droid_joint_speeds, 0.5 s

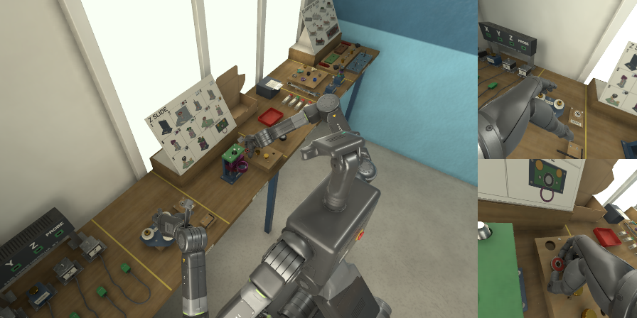R joints 104 41 -122 100 -129 62 -66, 566 -229 25, 11 15 -98, 83 -56 1, 19, tips 17 22 106, 17 68 107, 6 44 73, -10 40 65, -21 39 59. L joints 11 61 13 137 52 -76 94, 441 303 214, 49 -59 -64, -77 -64 0, 96, tips 15 12 123, 21 -106 124, 4 -106 125, -13 -107 122, -28 -104 102. Torso joints 283. Base. Camera -135 555 1145, 47 -48 -74, -73 -68 -2

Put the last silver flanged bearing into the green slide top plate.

[0.08, 0.02, 0.03, 0.04, 0.08, 0.05, -0.06, 0.97, 0.000, 0.005, -0.001, 0.000, -0.006, -0.002, 0.000, 0.000, -0.009, 0.000, 0.000, -0.008, 0.000, 0.000, -0.007, 0.00, 0.00, 0.00, 0.00, 0.00, 0.00, 0.00, 0.00, 0.000, 0.000, 0.000, 0.000, 0.000, 0.000, 0.000, 0.000, 0.000, 0.000, 0.000, 0.000, 0.000, 0.000, 0.000, 0.000, 0.000, 0.000, 0.000]
